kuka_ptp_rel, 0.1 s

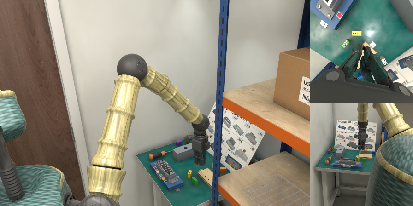R joints 141 14 -46 107 31 -40 65, 547 -675 103, 1 0 -100, 72 -69 1, 7. Torso joints 562. Camera -611 -378 1009, 90 -6 -43, -10 -99 -6

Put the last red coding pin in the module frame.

PTP_REL {A1 1.44, A2 -0.15, A3 1.18, A4 1.16, A5 -2.51, A6 0.61, A7 -4.48}
GRIP(0.0)
